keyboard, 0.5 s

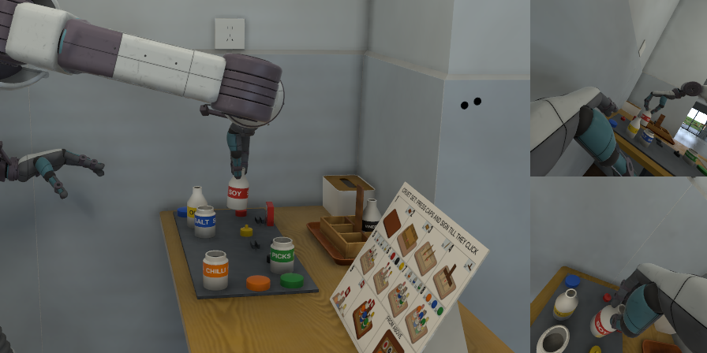R -58 497 1996, 0 100 6, 6 -6 100, 14, tips 22 38 153, 33 69 154, 9 76 154. L -477 532 1982, 85 38 -37, -49 29 -82, 119, tips 21 14 152, 30 -130 154, 6 -130 154. Base. Camera 672, 1 25 97, 100 -2 0

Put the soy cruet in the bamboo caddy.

R> d108 r7 s3 x14 thumb 0 1 -1 index 1 -2 0 middle 0 -1 0
